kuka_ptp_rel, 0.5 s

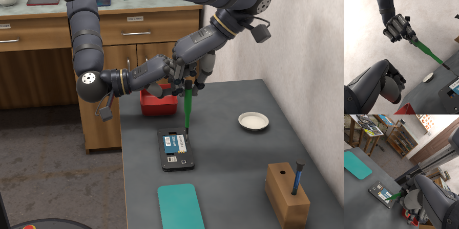R joints 75 5 -105 50 110 -102 -155, 489 -77 1020, -8 6 -99, -95 -31 6, 0, tips 16 38 124, 15 63 125, 7 45 62, -10 43 56, -22 42 51. L joints 20 12 -85 74 -76 -87 106, 482 34 961, 84 22 -49, -51 4 -86, 0, tips 21 -44 81, 17 -48 124, 6 -44 74, -10 -40 66, -23 -38 60. Torso joints 920. Base. Camera 509 -868 1489, -6 83 -56, 100 7 -1

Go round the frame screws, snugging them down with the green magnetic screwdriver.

R: PTP_REL {A1 0.16, A2 1.14, A3 0.32, A4 1.86, A5 -0.22, A6 1.05, A7 0.32}
R: GRIP(0.0)
